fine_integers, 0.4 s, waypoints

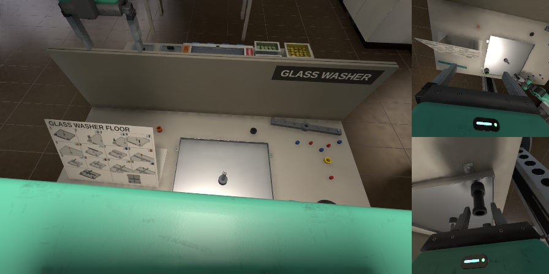R 220 -230 87, 0 50 -87, -100 -1 0, 49. L 506 248 583, 0 0 -100, 0 -100 0, 110. Base. Head 4 60. Camera 121 5 852, 50 4 -87, 8 -100 0
21957,-23015,8702,-19357,19174,5182,4875,50557,24782,58345,-31402,0,35,11000,0,0,0,781,10456

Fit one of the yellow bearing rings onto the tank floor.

21912,-23098,10354,-19358,19173,5181,4875,50556,24783,58347,-31409,1,33,11000,2,-7,-1,781,10456
